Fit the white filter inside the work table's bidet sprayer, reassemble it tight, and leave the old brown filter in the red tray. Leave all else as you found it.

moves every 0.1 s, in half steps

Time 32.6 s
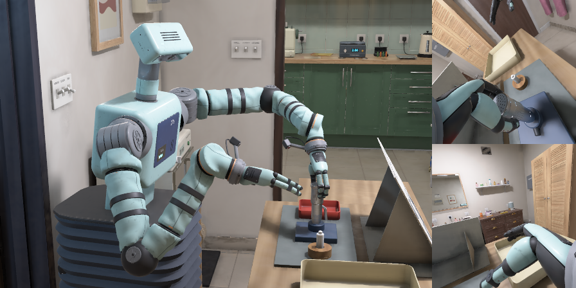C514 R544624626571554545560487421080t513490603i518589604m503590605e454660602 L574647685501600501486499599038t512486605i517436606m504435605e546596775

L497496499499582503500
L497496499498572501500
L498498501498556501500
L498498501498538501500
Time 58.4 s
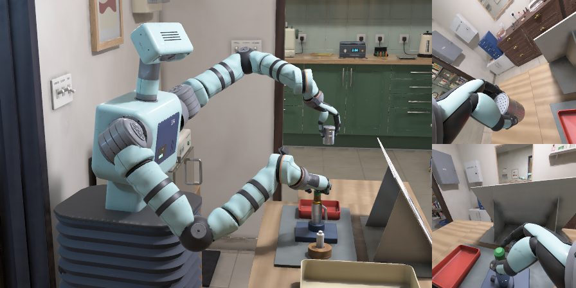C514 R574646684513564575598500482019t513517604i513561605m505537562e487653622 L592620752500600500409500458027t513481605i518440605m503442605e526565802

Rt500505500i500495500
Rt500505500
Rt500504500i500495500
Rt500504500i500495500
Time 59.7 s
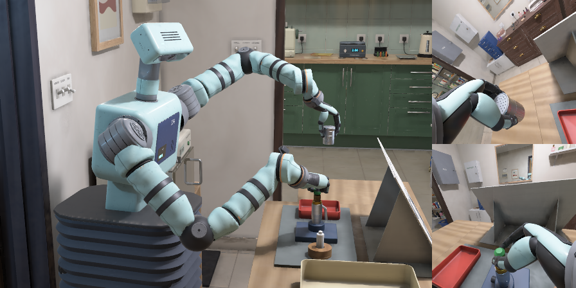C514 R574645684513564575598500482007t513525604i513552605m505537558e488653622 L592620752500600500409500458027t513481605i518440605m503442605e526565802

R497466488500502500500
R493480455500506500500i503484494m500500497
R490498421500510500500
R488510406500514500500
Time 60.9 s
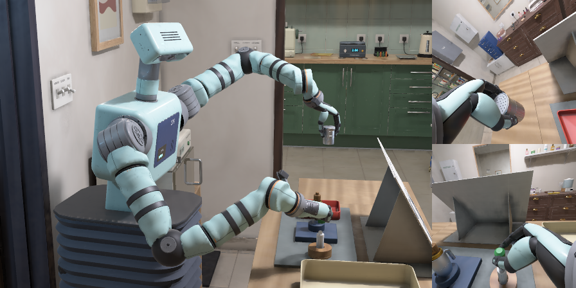C514 R571655648526564572594501466007t512525604i514552605m505538553e472657608 L592620752500600500409500458027t513481605i518440605m503442605e526565802

R498500501
hold
hold
R497504502498500501500
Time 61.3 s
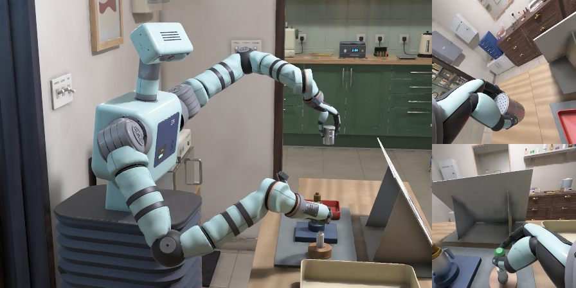C514 R571655649526564572594501465007t512525604i514552605m505538553e472657608 L592620752500600500409500458027t513481605i518440605m503442605e526565802

R497512502
R497518502499500503500
R497522502
R497516502t503516495
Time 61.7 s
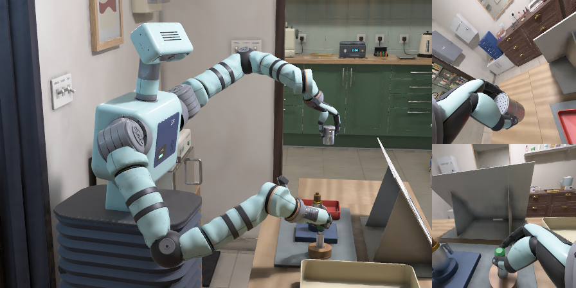C514 R571659649525565572594502465007t512525604i514552605m505538553e471658609 L592620752500600500409500458027t513481605i518440605m503442605e526565802

R497510499
R497508499
R497508499
R497506499
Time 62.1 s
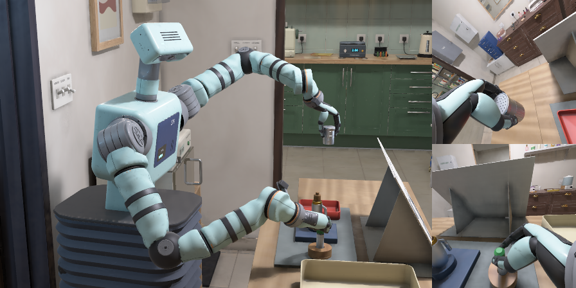C514 R571662649525565572594502465007t513525604i514552605m505538553e470659609 L592620752500600500409500458027t513481605i518440605m503442605e526565802

R497502499
hold
hold
hold
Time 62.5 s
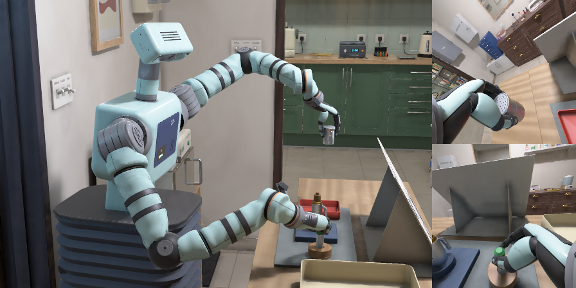C514 R571663649525565572594502465007t514525604i514552605m505538553e469659610 L592620752500600500409500458027t513481605i518440605m503442605e526565802

hold
Rt501512497i501488496
Rt500504499i500496499 Lt503474491i498516496m502507498
Rt500499500i500501500
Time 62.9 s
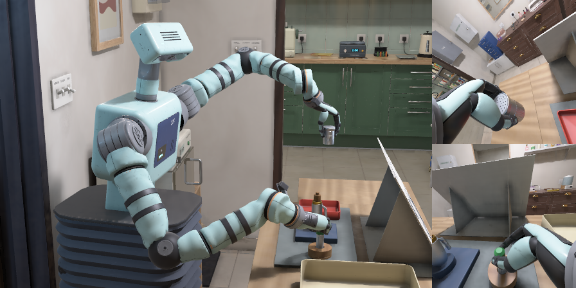C514 R571663649525565572594502465008t514524604i513553605m505538553e469659609 L592620752500600500409500458027t513481605i518440605m504441605e526565802

Rt500499500
Rt500498500i500502500
Rt500498500i500502500
Rt500495500i500506500m500500501
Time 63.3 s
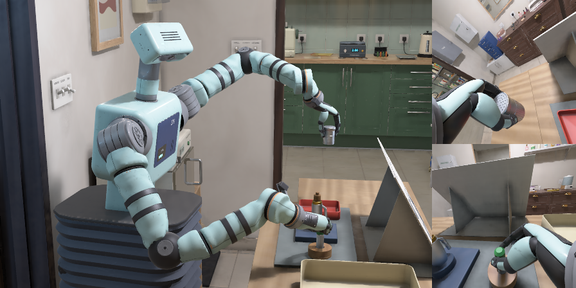C514 R571663649525565572594502465011t514522604i513555605m505538553e469659609 L592620752500600500409500458027t513480604i517439606m505441605e526565802

R497494499t500491500i500510500m500499505
R497484495m500498506
R495468492t499495500m500499506
R492446491500498500500m500500505
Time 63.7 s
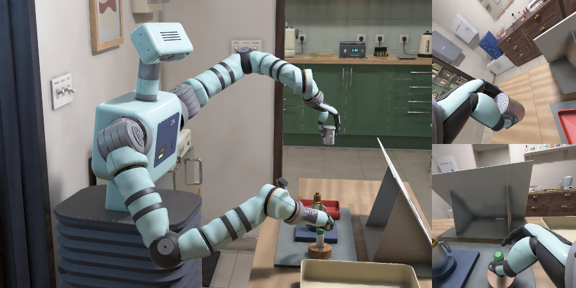C514 R570658648525565572594502465023t513514604i513564605m505536559e470658608 L592620752500600500409500458027t513480604i517439606m505441605e526565802

R493432500500496500500
R498434534500492500500
R504446571502488499500m500500501
R508452587501486497500e550488535 L498498501
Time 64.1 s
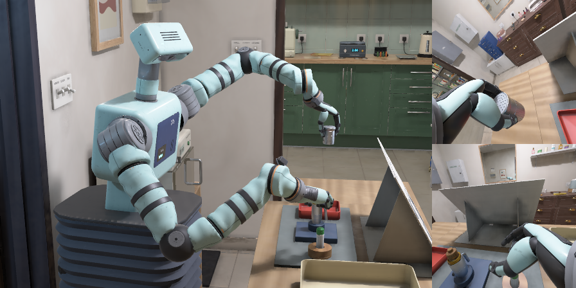C514 R571646658520565573596502472024t513514604i513565605m505536562e477653607 L592620752500600500409500458027t513480604i517439606m505441605e526565802

R508456592501486497500
R507460590501486497500
R506468581501486497500
R503490550
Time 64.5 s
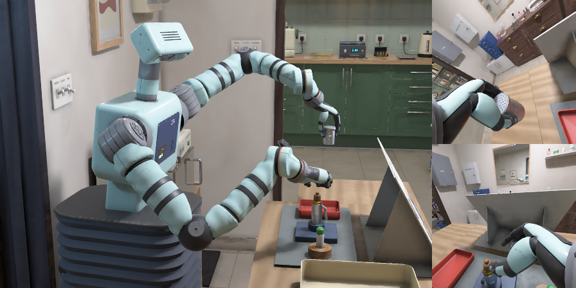C514 R573639676514565575598500482024t513514604i513565605m505536562e487650615 L592620752500600500409500458027t513480604i517439606m505441605e526565802

R498508520500496500500
R498508504
hold
Lt501476492m500508497
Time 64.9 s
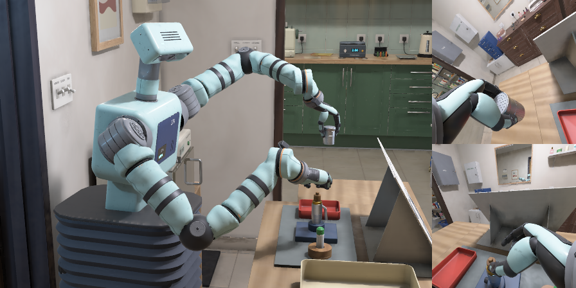C514 R573641678513565575598500483024t513514604i513565605m505536562e488650617 L592620752500600500409500458027t513480604i517439606m505441605e526565802

hold
R497498499t500503500i500497500
R498502504
R498510508t500509499i500491499m500500499
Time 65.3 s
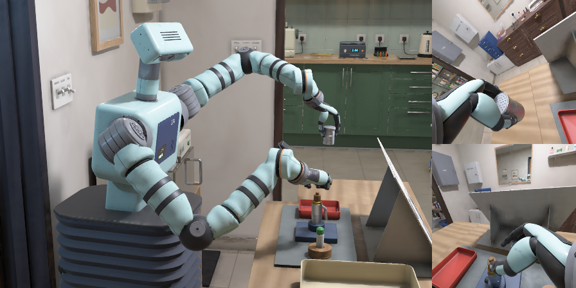C514 R573641678513565575598500483020t513516604i513562605m505536562e488651617 L592620752500600500409500458028t513480604i517439606m504441605e526565802

R500518512t500502500i500498500m500500501
R501524516i500501500
R499526517m500500501
R501526516t500498500
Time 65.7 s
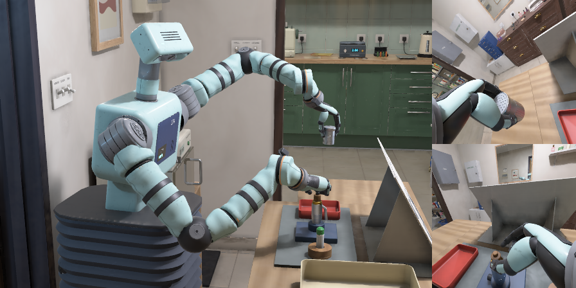C514 R573647682513565575598500483018t513518604i513562605m505536563e486653620 L592620752500600500409500458028t513480604i517439606m504441605e526565802

R501520513
R498512508
R498506504
hold
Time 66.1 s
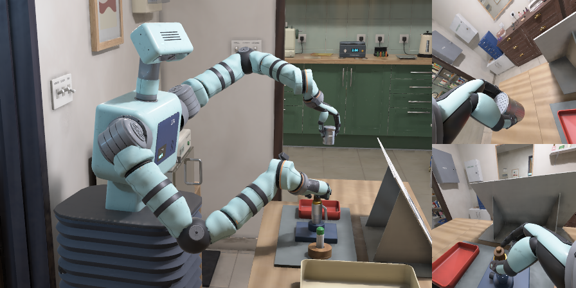C514 R574650684513565575598500483019t513517604i513562605m505536563e486655622 L592620752500600500409500458028t513480604i517439606m504441605e526565802

hold
hold
Rt500505500i500495500
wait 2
Rt500504500i500495500
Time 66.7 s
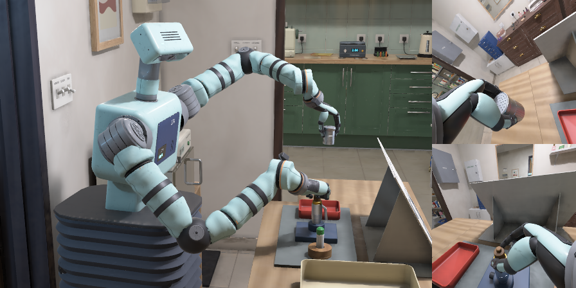C514 R574650684513565575598500483013t513521604i513558605m505536563e486655622 L592620752500600500409500458028t513480604i517439606m504441605e526565802

Rt500504500i500495500
Ri500495500
Rt500503500i500495500
Ri500496499
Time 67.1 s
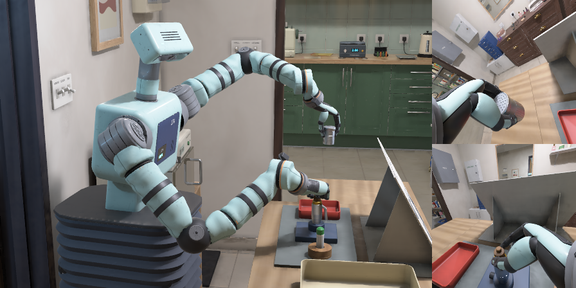C514 R574650684513565575598500483009t513524605i513554606m505536563e486655622 L592620752500600500409500458028t513480604i517439606m504441605e526565802

Rt501510497i502490496m500500498
Rt502517494i503484493m500500497
R497492499t502519493i503483493
R497484499m500500497
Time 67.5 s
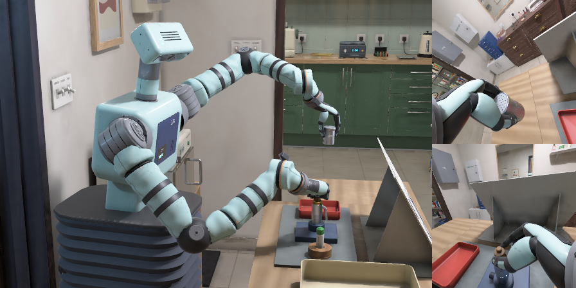C514 R574650684513565575598500483006t513525604i514552605m505536560e486654622 L592620752500600500409500458028t513480604i517439606m504441605e526565802

R496472498m500500497
R496460498
R497450499502500499500m500500497
R498440501
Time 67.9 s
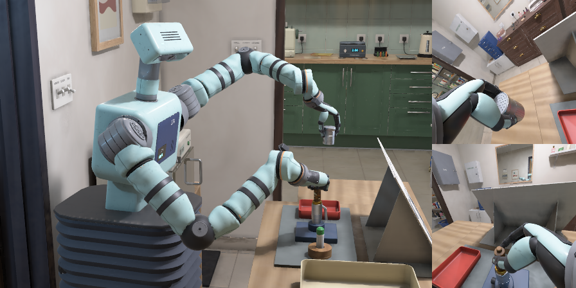C514 R574643684513564575598500483006t513526604i514552605m506536557e489652621 L592620752500600500409500458028t513480604i517439606m504441605e526565802

R498444523500502500500
R498466560500504500500t502517494m500500498
R499488588500504500500e529490550
R499502600500506500500e532478539
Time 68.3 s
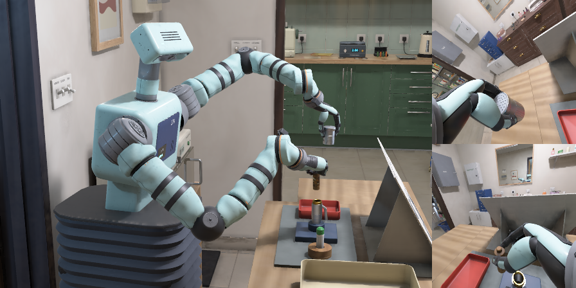C514 R574635695515564575598500480006t513526604i514552605m506537555e495648628 L592620752500600500409500457028t513480604i517439606m504441605e526565802

R498510603500506500500m500501498e536466527
R498514603502506499500e539458528
R498520598502506499500e539456532
R498528591500506500500e529468546
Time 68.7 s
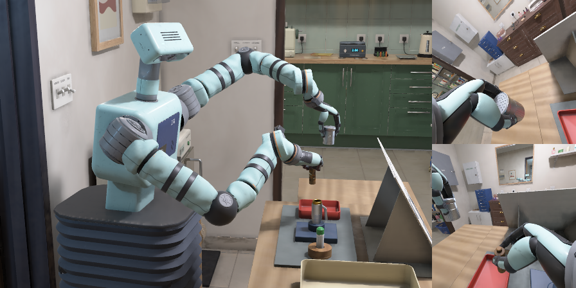C514 R574639718518564575597500476006t513526604i514552605m506537553e503639634 L592620752500600500409500458028t513480604i517439606m504441605e526565802

R497546570e509496549
R497566544e492518536
R498568520e484526520
R496552505e486520509
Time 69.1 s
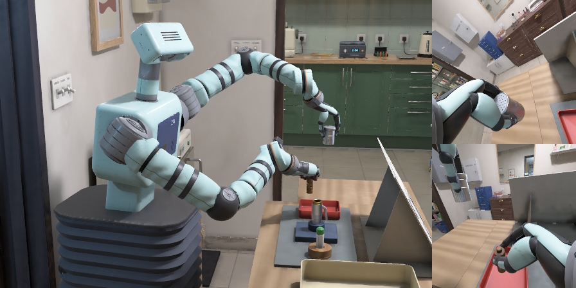C514 R575652730519564574597501474006t513526604i514552605m506538553e503641642 L592620752500600500409500458028t513480604i517439606m504441605e526565802

R496530498e492512503
R496512498e497504502
R497500499499502498500e499500503
hold
